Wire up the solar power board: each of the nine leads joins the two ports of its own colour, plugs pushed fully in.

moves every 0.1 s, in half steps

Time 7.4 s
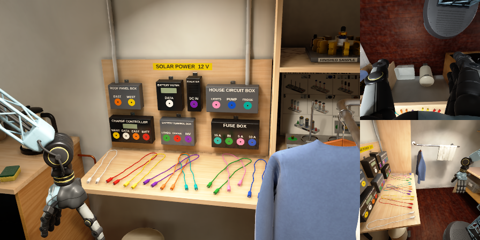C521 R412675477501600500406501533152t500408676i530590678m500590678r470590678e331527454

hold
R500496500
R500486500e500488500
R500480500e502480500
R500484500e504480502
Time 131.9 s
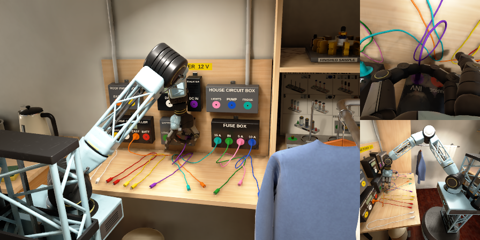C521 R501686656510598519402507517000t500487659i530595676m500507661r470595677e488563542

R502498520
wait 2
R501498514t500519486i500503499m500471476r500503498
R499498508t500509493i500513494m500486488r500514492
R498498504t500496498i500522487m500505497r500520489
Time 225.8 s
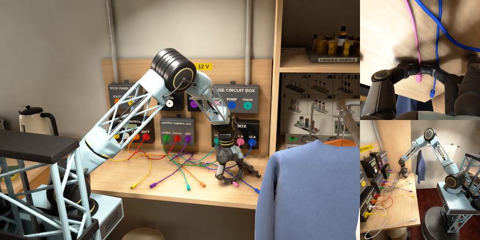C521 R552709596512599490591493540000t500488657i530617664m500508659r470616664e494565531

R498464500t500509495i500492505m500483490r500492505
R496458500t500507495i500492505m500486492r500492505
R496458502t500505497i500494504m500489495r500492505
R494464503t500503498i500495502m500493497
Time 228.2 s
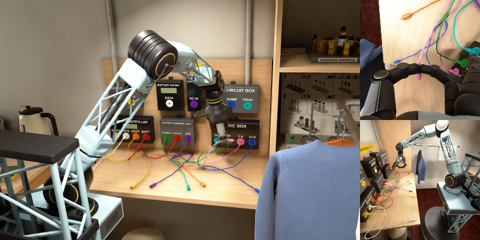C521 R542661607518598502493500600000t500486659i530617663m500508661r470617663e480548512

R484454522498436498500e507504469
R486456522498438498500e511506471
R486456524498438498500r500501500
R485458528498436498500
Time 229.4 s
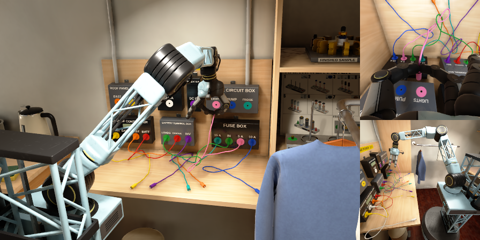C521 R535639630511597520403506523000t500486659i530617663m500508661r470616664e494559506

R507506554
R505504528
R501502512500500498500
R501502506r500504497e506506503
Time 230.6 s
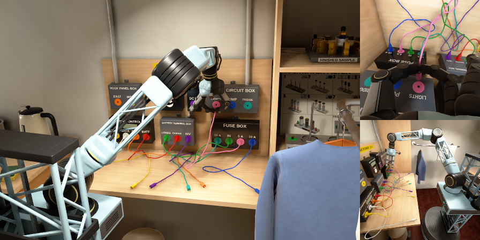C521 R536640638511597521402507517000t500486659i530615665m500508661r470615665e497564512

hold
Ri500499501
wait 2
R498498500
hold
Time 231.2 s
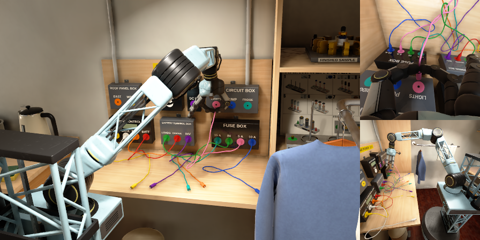C521 R536640638511597521402507517000t500486659i530614665m500508661r470614666e497564512

hold
hold
R499494512500502500500
R498490522
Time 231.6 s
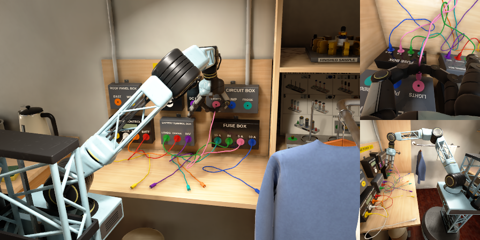C521 R536639639511597521402507518000t500486659i530614665m500508661r470614666e497563513

R499490528500502500500
R502494524
R504498520
R504498516
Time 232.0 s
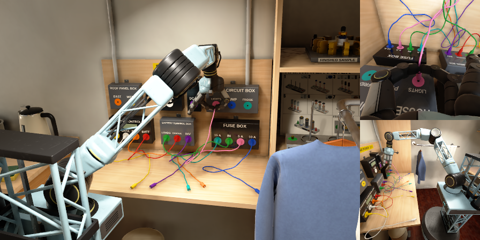C521 R537638644511597521402507519000t500486659i530614665m500508661r470614666e497565518

R502500516
R503498512
R501500510
hold
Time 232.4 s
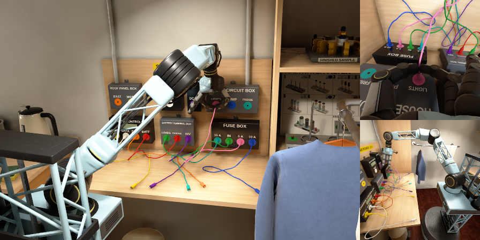C521 R537638646511597521402507519000t500486659i530614665m500508661r470614666e498565520

Ri500501499
hold
Ri500502499r500505496
Ri500502499
Ri500501499r500505495
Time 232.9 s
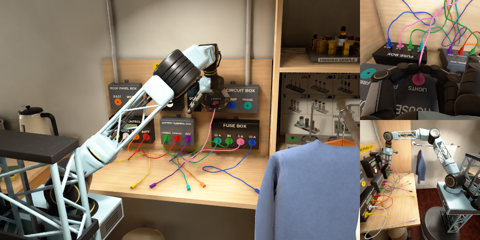C521 R537638646511597521402507519000t500486659i530617664m500508661r470616664e498565520

Ri500503497
hold
R499500506r500505496
R495500509500496500500
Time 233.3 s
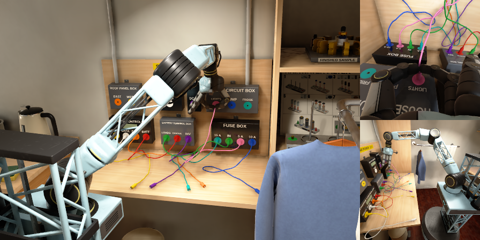C521 R537638646511597521402507519000t500486659i530614666m500508661r470616665e498565520

R493500515
R496500519500496500500
R500500520i500506495m500493496
R502500522t500505497m500492496r500501499
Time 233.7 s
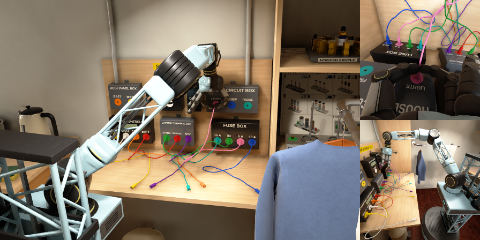C521 R537638648510597521402507517000t500486659i530615665m500508661r470619662e498566522

R502500520i500505496m500491496
Rt500506496m500490495
R497498514
Rt500508495i500502498m500489493r500501499
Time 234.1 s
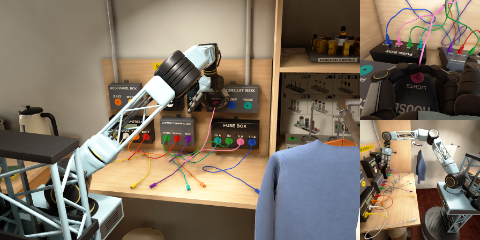C521 R537638649510597521402507517000t500485659i530617664m500508661r470617664e498567523

hold
Rt500509495m500487493r500501499
hold
Rt500509494i500505496m500487492r500504497
R497498508t500506495m500492494r500505496
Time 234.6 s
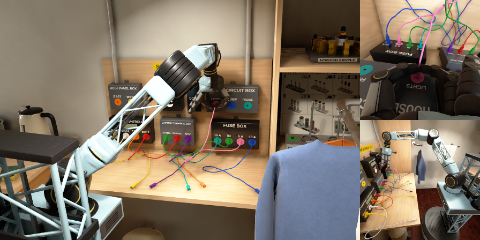C521 R537638649510597521402507517000t500485659i530614666m500508661r470615665e498567523

R496498504t500499498m500503498
R494498503t500494499i500505496m500511499r500505496
R494496501t500493500i500505496m500512500r500505496
R495490492t500494500i500505496r500505496
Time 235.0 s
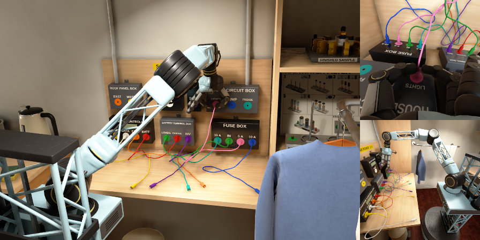C521 R536638649510597521402507516011t500481658i530618663m500515660r470620661e498566523

R496480484t500495499i500505496r500504496
R493472473t500498499i500505495m500501500e493486475
R490464461500502500500t500500499e488480463
R493458436500510502500t500501500i500504496
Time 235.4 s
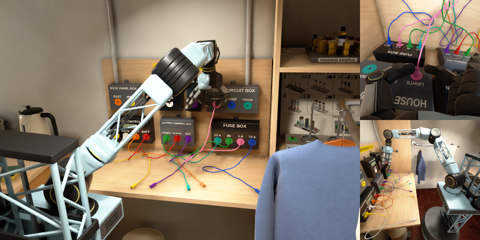C521 R535633644511597521402507517019t500477657i530621661m500520660r470624657e496563518

R501456415502522504500
R516468402502542504500
R532486400504560504500
R543500407504570504500e451456449
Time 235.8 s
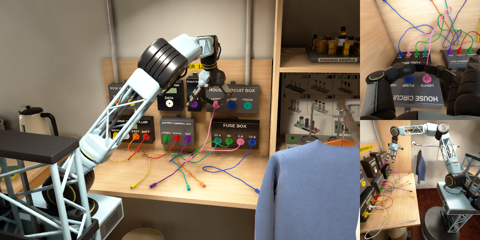C521 R538627626514597520409505542019t500478658i530621660m500520660r470624657e487553504

R545506413504572504500i500505496
R548510417504570504500
R548514419504570502500
R550516419504570500500i500501499e461474490
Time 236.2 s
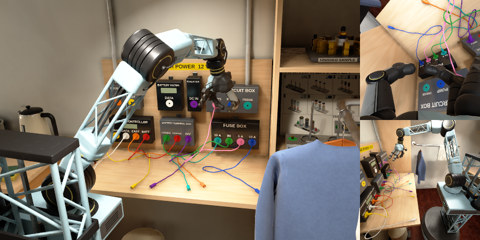C521 R547628608521596515441500580019t500478658i530625657m500520660r470624657e477546498

R550520420504570500500e468478497
R550524422504570500500e474482503
R550526422504572498500e479484508
R551530426504572498500e485490512
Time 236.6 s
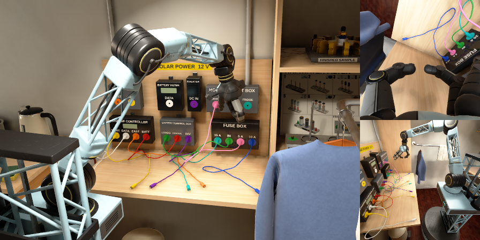C521 R558633592527596507486497599019t500478658i530625657m500520660r470624657e471542497

R551538428504570496500e493496515
R547556433504566496500e504504516
R540576444503558494500e516510516
R527602469502536496500e532520517
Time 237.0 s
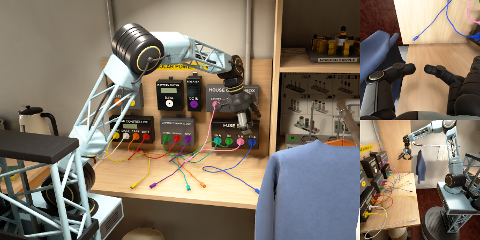C521 R567644578530595496532494594019t500478658i530625657m500520660r470624657e472542500

R510620495e542528518
R501628510e550536521
R499628512500498498500e551538523
R499628510e553542525
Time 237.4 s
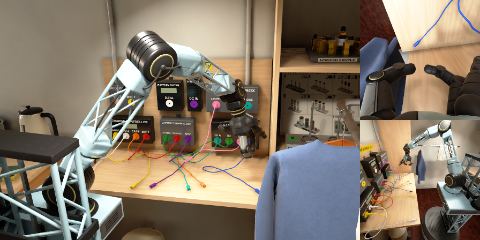C521 R569668578530595494538493592019t500478658i530625657m500520660r470624657e482549504

R499626510e553544527
R499612508e547544527
R499594508e539538524
R499564506
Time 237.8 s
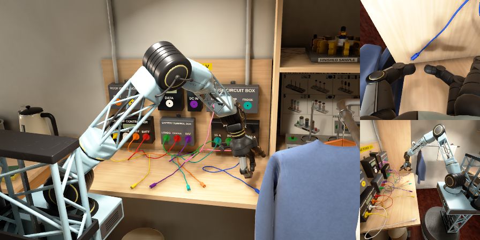C521 R569691580531595494538493592019t500478658i530625657m500520660r470624657e491558509

R500540504
R500518502
R498510500
R500502500500500500500
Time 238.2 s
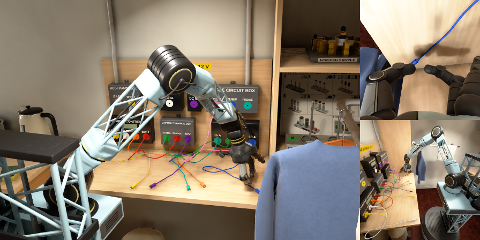C521 R570697580531595495538493592019t500478658i530625657m500520660r470624657e494560511

hold
hold
hold
hold
R502508500502500504500t500497500m500504500
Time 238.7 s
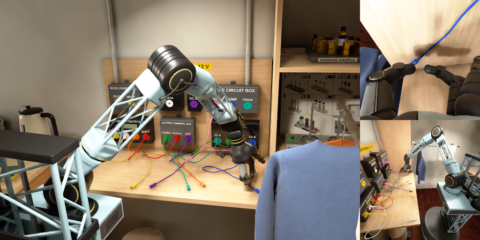C521 R570697580531595495538493592019t500478658i530625657m500520660r470624657e494560511

R506518501505498510500
R514532501508496517500t500497500
R516542500508496523500
R514542501508496519500
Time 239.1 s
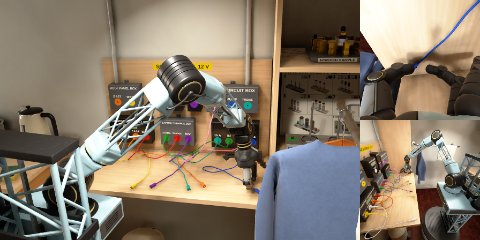C521 R572704581519598500537493593025t500475658i530625657m500524660r470624657e501567506

R508538499505498512500
R504530500e521528490
R502524498500500502500e516520494
R502514496
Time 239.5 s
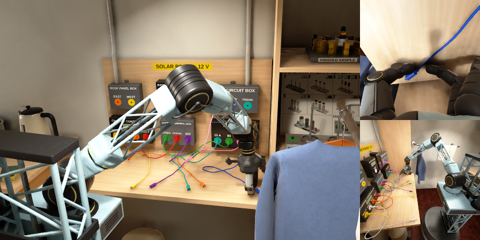C521 R573709580515599501536493593025t500475657i530625657m500524660r470624657e506574504

R500506498
hold
Rt500503502m500496500
Rt500505502m500495500
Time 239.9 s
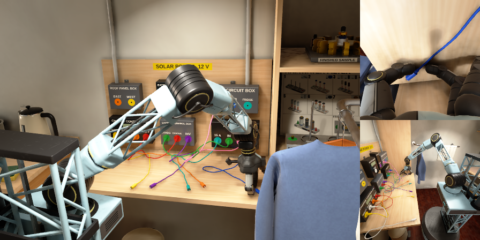C521 R573709580515599501536494593022t500476657i530625657m500522660r470624657e506574504

Rm500495500
R500504502m500495500
Rt500502501m500495500
Rt500502501m500495500
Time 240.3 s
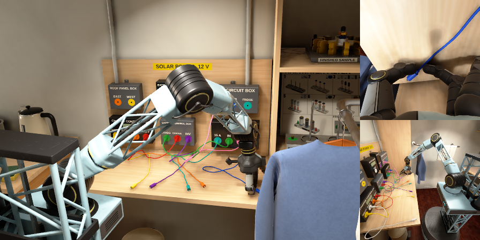C521 R573709580515599501536494593012t500480657i530625657m500516660r470624657e506574504

Rt500503501m500495500
Rm500495500
Rt500503501m500495500
Rt500503501m500495500
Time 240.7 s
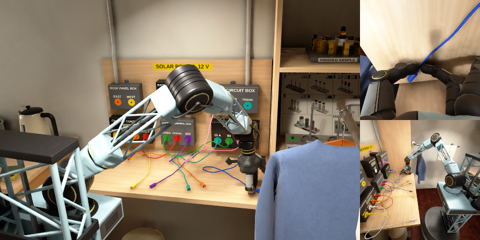C521 R573709580515599501536494593004t500483657i530625657m500511661r470624657e506574504

Rt500504501m500494500
Rt500499500m500494499
Rm500494499
Rt500503498i500499501m500494496r500499501
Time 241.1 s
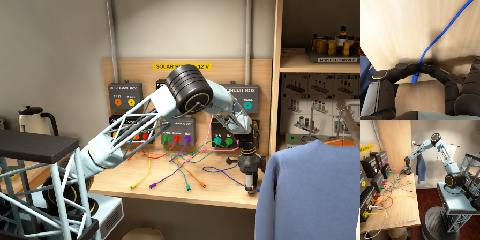C521 R573709580515599501536493593000t500484657i530625657m500506660r470624657e506574504

Rt500511494i500495504m500483488r500495505
R500504498t500519489i500493506m500474479r500493506
R500496500t500520488i500493506m500471476r500493506
R500484500i500492506m500472477r500492506
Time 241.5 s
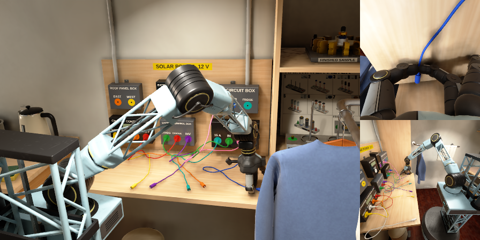C521 R573709580515599501536493593000t500486657i530618662m500506659r470618663e506574504

R494470503t500519488i500492506m500471477r500492506
R487460509t500518489i500492506m500472479r500492506
R481456514t500515491i500492505m500476483r500492505
R480460518t500512493i500492505m500480487r500492505
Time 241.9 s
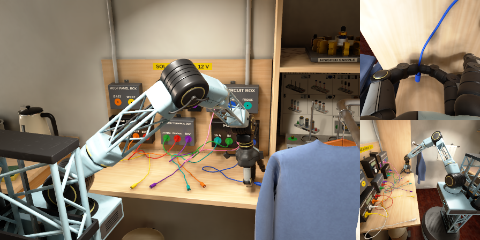C521 R570702582515599501536493593000t500486657i530608670m500506660r470608670e503570504

R485472514t500510495i500492505m500484490r500492505
R493486507i500492505r500492505
Ri500493504
R498500500i500496502r500497501
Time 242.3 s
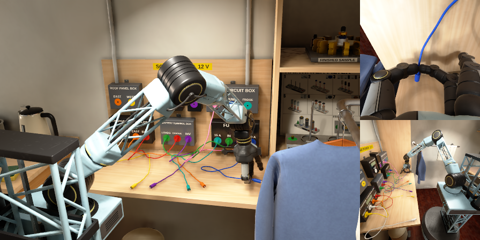C521 R569699584515599501536493593000t500486658i530600675m500506661r470600675e501567504

Ri500499500
R500498500i500499500
R500486500i500499500r500498501
R500468498i500497501r500496501e491490487
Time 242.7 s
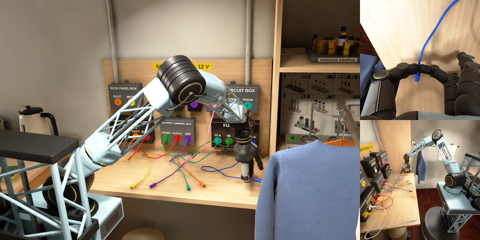C521 R569697584515599501536493593000t500486658i530598675m500506661r470599675e501567504

R498440496i500497501e480478482
R499416492i500497501r500497501e470466479
R499394494t500512493m500482488e460456480
R497384494e458456478
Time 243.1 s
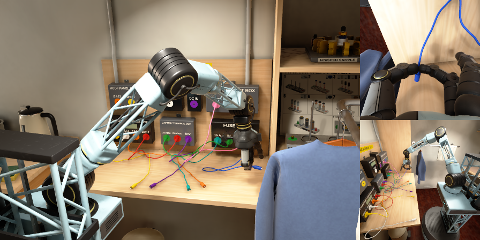C521 R568680582516599501536493593000t500486658i530595676m500506661r470595676e495561500

R499378492t500514492m500479486e456456480
R499376490t500515490m500476483e454460483
R497376492t500517489m500473480e456462486
R497380494500496500500t500519487m500471477e461468490
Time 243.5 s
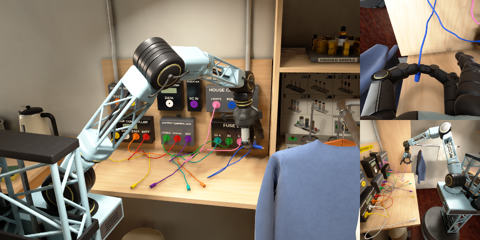C521 R568655581516599502536493593000t500486658i530594676m500506661r470595676e486552497

R493388509498482500500t500521485m500468474e471476495
R486404524494464501500
R480428540494448501500
R477452547494438501500
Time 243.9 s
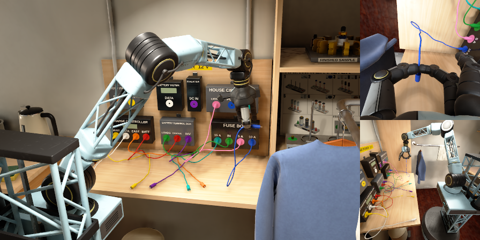C521 R565637586515599503510496599000t500487658i530594676m500506661r470595676e481549496

R479468546494436501500e518514500
R479474548496436500500e524518500
R479478550496436498500e524520502
R477480551498434498500
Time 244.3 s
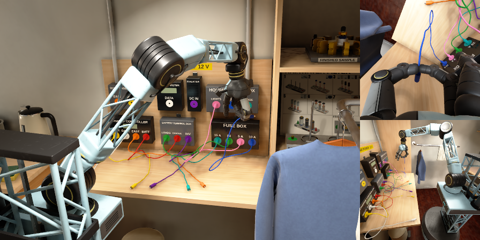C521 R560632596514599506465499594000t500487658i530594676m500506661r470595676e485552497

R477484553498434498500
R479486550498436498500
R477490553498436496500
R477490555498436496500e531528513
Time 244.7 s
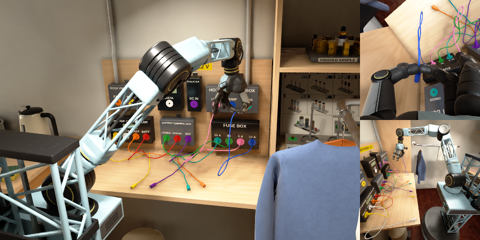C521 R556629607512599510427502568000t500487658i530594676m500506661r470595676e490556499

R480494556500436496500
R482498558500436496500
R481508566500434496500
R483518572499438494500
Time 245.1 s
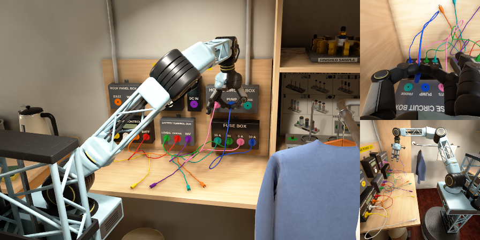C521 R552629619509599514404505529000t500487658i530594676m500506661r470595676e497562503

R496538575500456496500e539548546
R505552568502476496500e535546549
R505548552
R505532530t500519487m500471477r500499500
